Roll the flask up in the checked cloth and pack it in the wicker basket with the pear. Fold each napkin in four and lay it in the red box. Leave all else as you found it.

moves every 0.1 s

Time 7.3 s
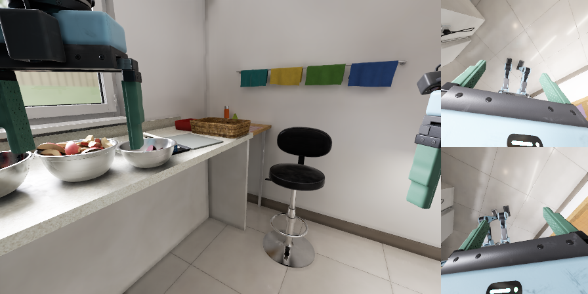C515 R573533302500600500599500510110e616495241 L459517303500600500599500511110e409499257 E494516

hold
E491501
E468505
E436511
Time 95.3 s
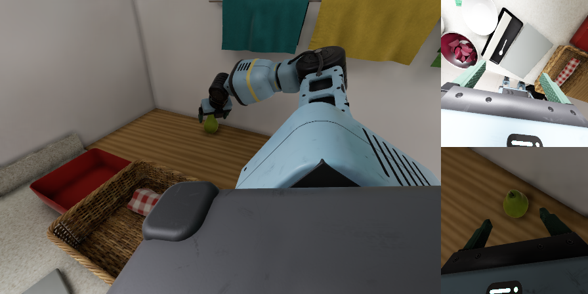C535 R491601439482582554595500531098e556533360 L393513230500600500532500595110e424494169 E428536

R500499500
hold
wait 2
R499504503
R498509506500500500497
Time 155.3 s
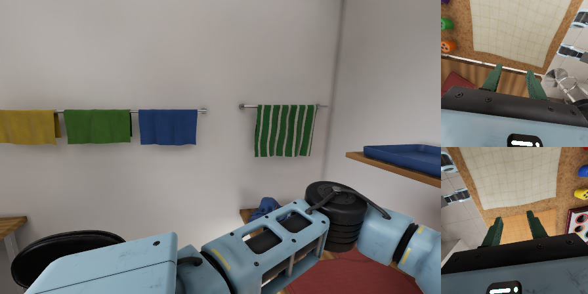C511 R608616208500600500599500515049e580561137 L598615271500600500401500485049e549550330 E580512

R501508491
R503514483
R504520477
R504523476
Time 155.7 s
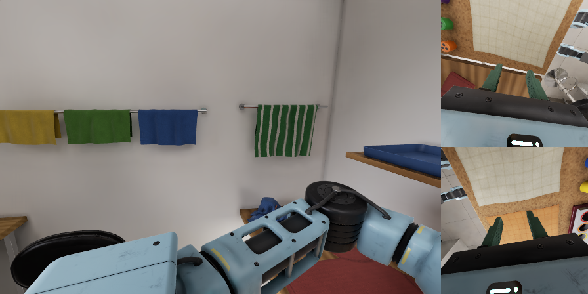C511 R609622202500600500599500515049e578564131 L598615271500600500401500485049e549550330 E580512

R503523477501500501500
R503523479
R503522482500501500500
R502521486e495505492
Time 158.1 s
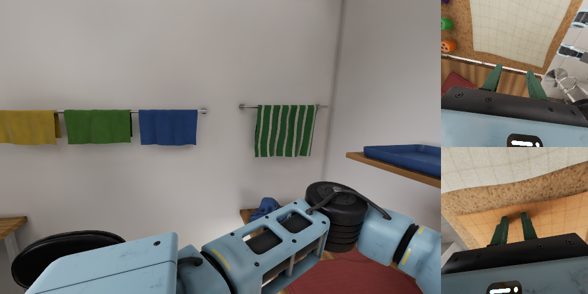C511 R610648187500600501599500514026e572575122 L598616271500600500401500485049e549550330 E580512

R496502499500500501494
R496502499
R496502499
hold
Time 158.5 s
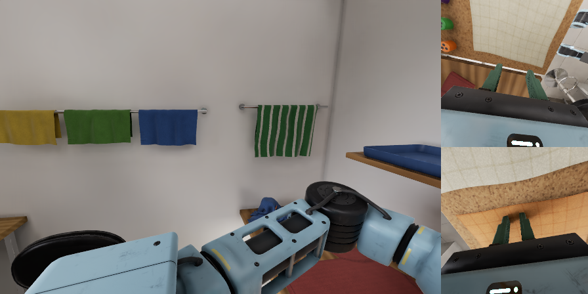C511 R609648187500600501599500515021e572575122 L598616271500600500401500485049e549550330 E580512

hold
hold
R498498500499500501503 L499498500
R498493500499500501510 L498496500
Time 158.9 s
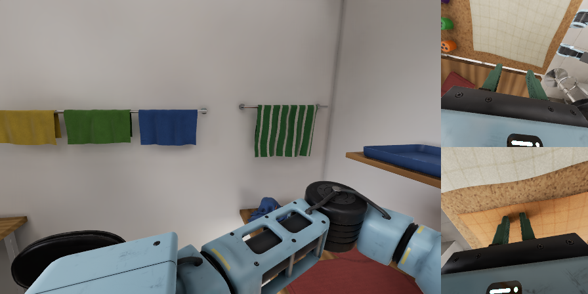C511 R609647187499600500599501515029e571575122 L598615271500600500401500485049e549550330 E580512

R500484502500500500500 L496493500
R500477503500500500509 L494490500
R499474504e502486499 L493488500
R498473505e503485500 L493488500
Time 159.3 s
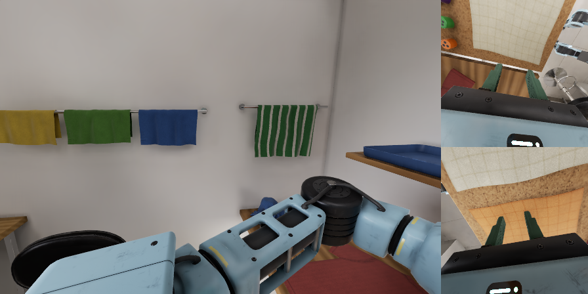C511 R608637188500600500599500515039e572571121 L596611271500600500401500485049e548548331 E580512

R498472506e503486501 L493489500
R497472507500500500504 L493489500
R496471509 L493488499e496491503
R495471510 L493488499500501500500e496491503
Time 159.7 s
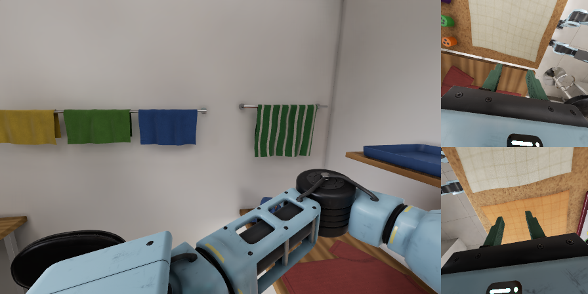C511 R607624192500600500599500515043e573565122 L592605271500600500401500485049e546545333 E580512

R494471511 L494488500e496492503
R493472513500500500503 L494489500
R492471515 L493488500
R490471516 L493488500
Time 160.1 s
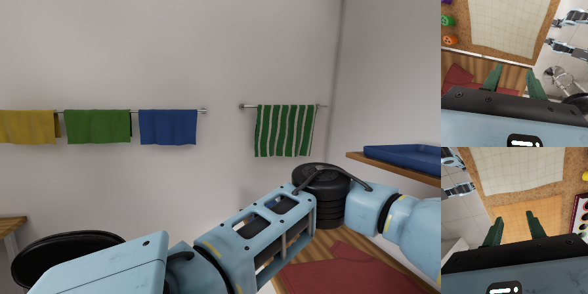C511 R603611198500600500599500515046e575559125 L589600271500600500401500486049e545542334 E580512

R489469517 L493488500
R489470518500500500503 L493489500
R489471519 L494489500
R489473518e505484516 L494490500
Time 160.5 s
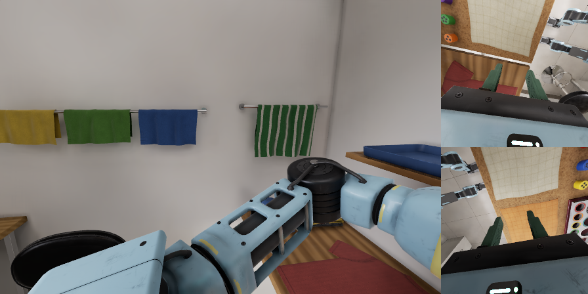C511 R599599205500600500599500515049e578554131 L587595271500600500401500486049e543539335 E580512

R491479514e503486512 L495492500
R494487509e502491508 L497495500
R498494504
hold
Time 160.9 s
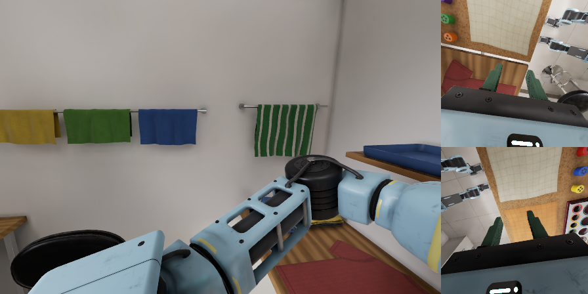C511 R596593209500600500599500515049e578549135 L585593271500600500401500486049e543538336 E580512

hold
hold
L500500500 E499500
E489501
E469504
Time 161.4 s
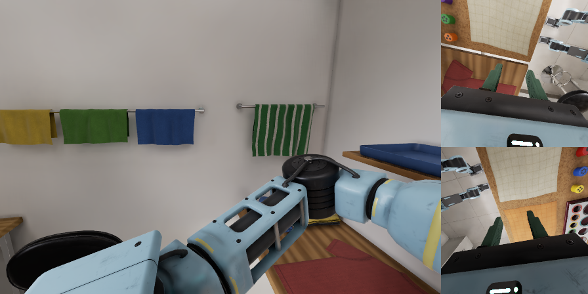C511 R596593210500600500599500516049e579549136 L585593272500600500401500484049e541538336 E579512

E443507
E415511
E390515
E368518
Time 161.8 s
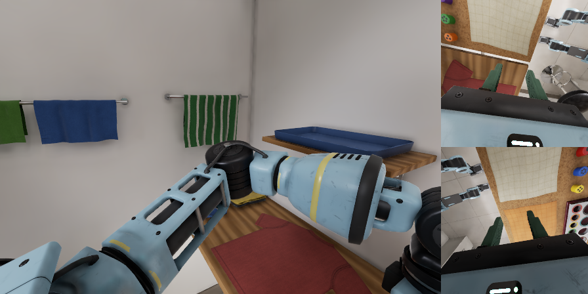C514 R595591249500600500585500552049e607548173 L561591302500600500415500448049e496537344 E557515

E350520
E337521
R499500500 E331522
E330523
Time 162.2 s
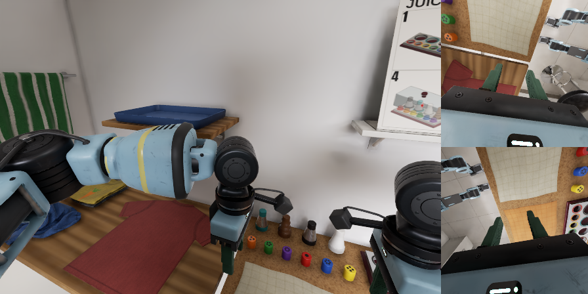C520 R556589306500600500530500595049e615545257 L496589324500600500469500405049e419534314 E516520

E334522
E344521
E359519
E380516
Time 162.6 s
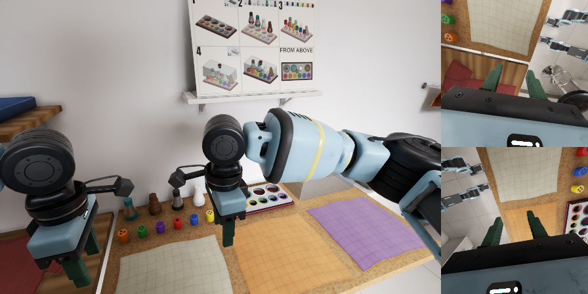C525 R493587325500600500464500593049e570543323 L435587301500600500535500406049e381532246 E477526

E404513
E432509
E461505
hold
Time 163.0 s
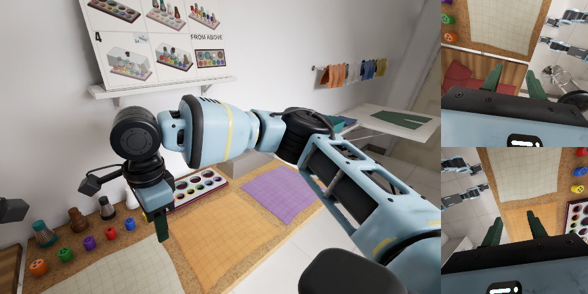C527 R465586319500600500439500579049e539542340 L416586280500600500561500420049e380531211 E461528

hold
hold
hold
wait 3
B500499497
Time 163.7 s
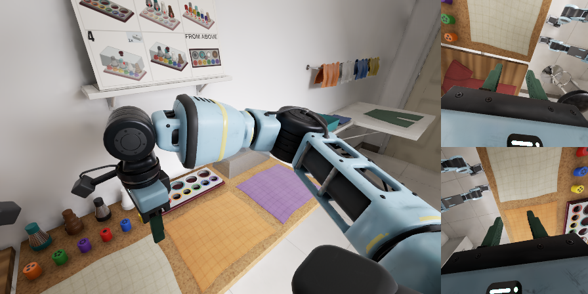C527 R464586319500600500438500578049e537542340 L415586279500600500562500421049e381531210 E460528

B501496491
B502493484
B503491477
B503488470
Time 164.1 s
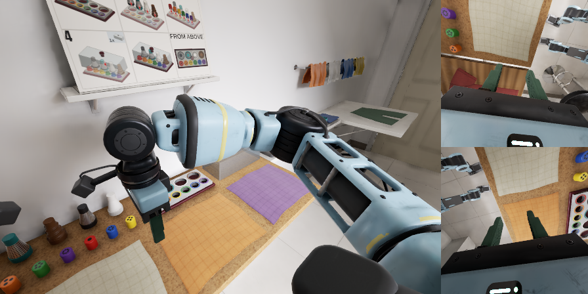C527 R464586319500600500438500579049e535542340 L415586279500600500561500421049e380531208 E460528

B503485464
B504483458
B504481453
B505478447
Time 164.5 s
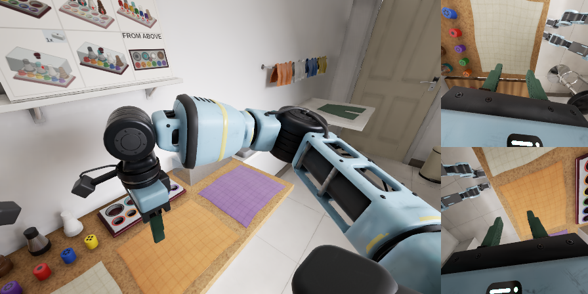C527 R464586319500600500438500579049e534542340 L415586279500600500561500421049e380531206 E460528

B505476442
B505474438
B505472433
B506471429
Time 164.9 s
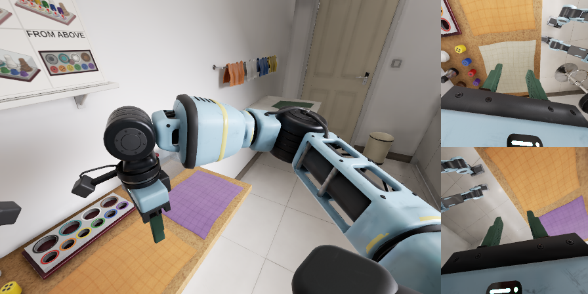C527 R464586319500600500438500579049e533542340 L415586279500600500561500421049e380531205 E460528

B506470426
B506469424
B506467421
R501500500 B507466419
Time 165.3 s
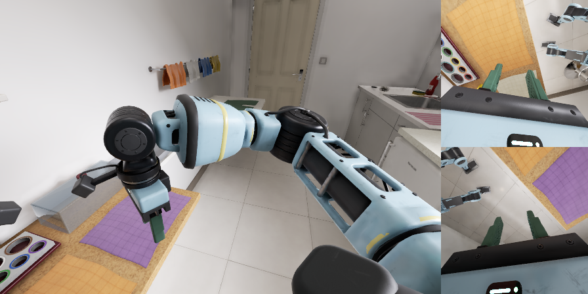C527 R464586319500600500438500579049e532542340 L415586279500600500561500421049e380531204 E460528

B507466417
B506466417
B506466417
B506466417
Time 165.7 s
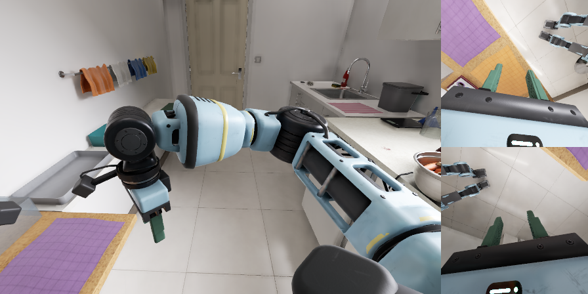C527 R464586319500600500438500579049e532542340 L415586279500600500561500421049e380531204 E460528

B506466418
B506467420
B506468422
B506469424
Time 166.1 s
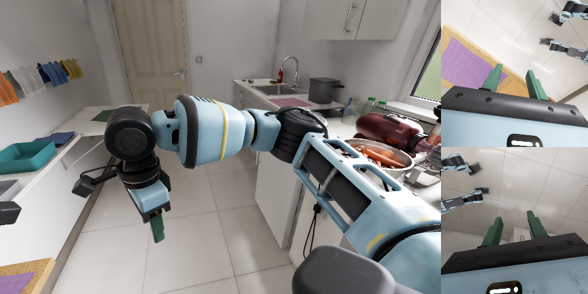C527 R464586319500600500438500579049e533542340 L415586279500600500561500421049e380531205 E460528

B506470427
B506472431
B506473435
B505475439
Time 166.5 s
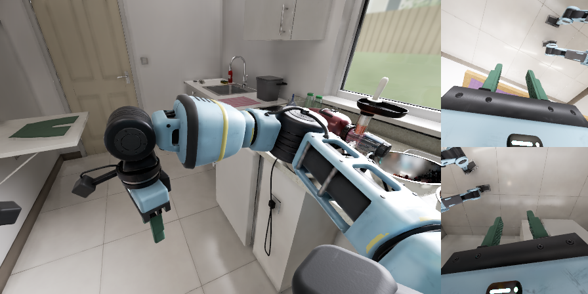C527 R464586319500600500438500578049e533542340 L415586279500600500562500421049e380531206 E460528

B505477444
B505479449
B504481455
B503484460
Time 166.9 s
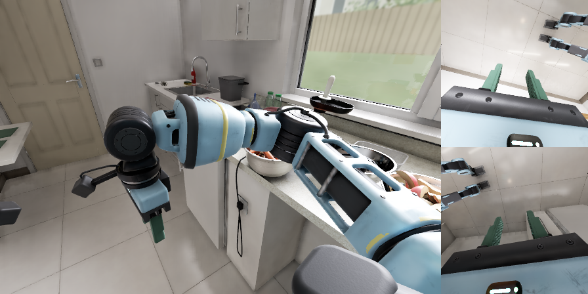C527 R464586319500600500438500578049e537542340 L415586279500600500562500421049e381531210 E460528

B503487467
B503489473
B502492479
B502494486
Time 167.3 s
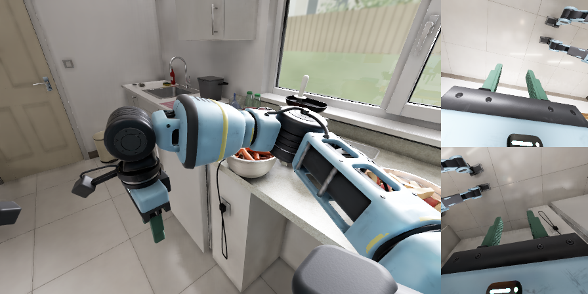C527 R464586319500600500438500578049e537542340 L415586279500600500562500421049e381531210 E460528

B501497493
B501499498
B504500500
B508500500
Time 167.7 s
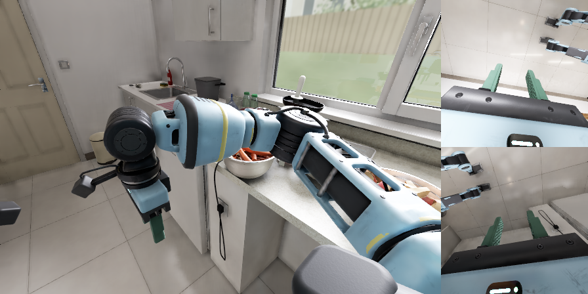C527 R464586319500600500438500578049e537542341 L415586279500600500562500421049e381531210 E460528

B513500500
B517499500
B521499500
B525499499
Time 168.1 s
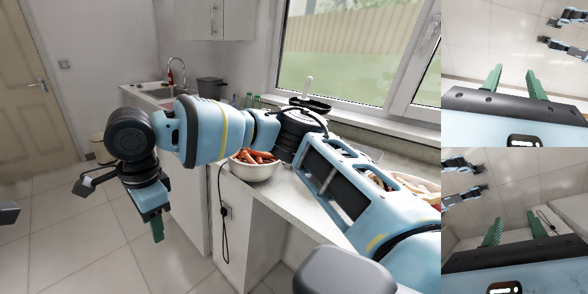C527 R464586319500600500438500578049e538542340 L415586279500600500562500421049e381531209 E460528

B529499499
B533499500
B537499500
B540498499
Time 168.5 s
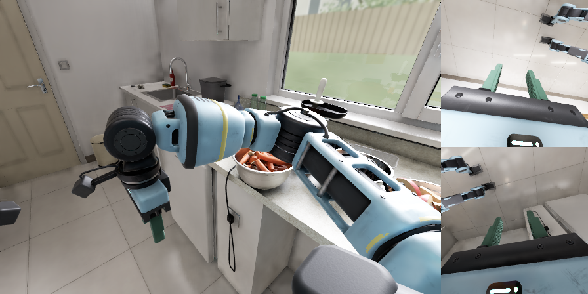C527 R464586319500600500438500578049e537542341 L415586279500600500562500421049e380531210 E460528

B544498499
B547498500
B550499500
B554499499
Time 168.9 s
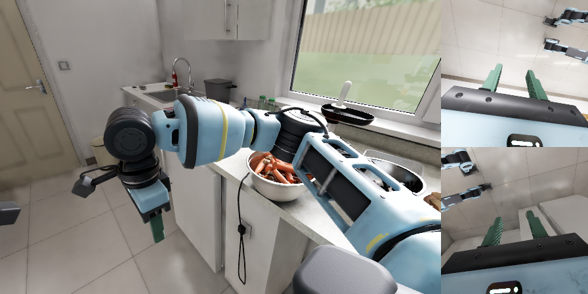C527 R464586319500600500438500578049e537542340 L415586279500600500562500421049e380531210 E460528

B557498499
B559497499
B561498499
B564498499
